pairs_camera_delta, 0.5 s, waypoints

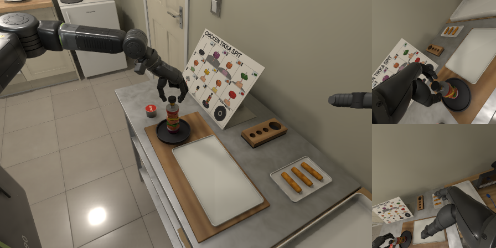R 236 -19 271, -27 -13 95, 95 15 29, 96, tips 15 -12 123, 21 106 124, 4 106 125, -13 107 122, -28 104 102. L -50 -93 786, -2 72 70, -100 3 -6, 39, tips 15 -20 124, 24 -74 126, 6 -74 125, -10 -41 62, -22 -40 55. Camera 675, 2 -72 -70

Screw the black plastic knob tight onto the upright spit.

R: position x=+0 y=+0 z=+0 rotation rx=+0.0 ry=+0.1 rz=+0.0 | L: position x=+0 y=+0 z=-1 rotation rx=+0.8 ry=-33.1 rz=-32.5 thumb thumb_x=+0 thumb_y=+0 thumb_z=+0 index index_x=+0 index_y=+0 index_z=+0 middle middle_x=+0 middle_y=+0 middle_z=+0 ring ring_x=+0 ring_y=+0 ring_z=+3 little little_x=+1 little_y=+0 little_z=+3
